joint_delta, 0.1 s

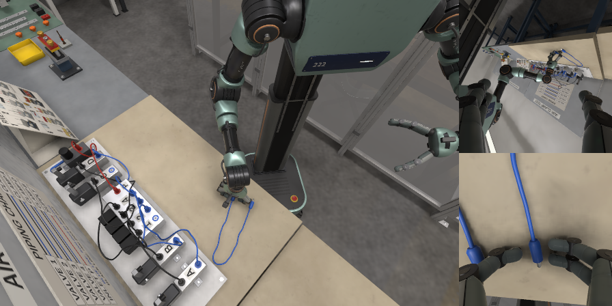R joints -17 15 100 15 -86 127, 301 -317 820, -7 -1 -100, -56 -83 5, 33, tips 0 -26 129, 12 24 130, -12 24 130. L joints -14 50 115 -63 87 27, 301 189 1131, -23 -91 -35, 93 -10 -36, 126, tips 0 75 145, 12 -74 147, -12 -74 147. Torso joints 878. Base. Camera 653 -400 1780, -50 8 -86, 12 99 2

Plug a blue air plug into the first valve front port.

R514505478504498430501t500500500i500500500m500500500 L501498500498501502500 B500500500
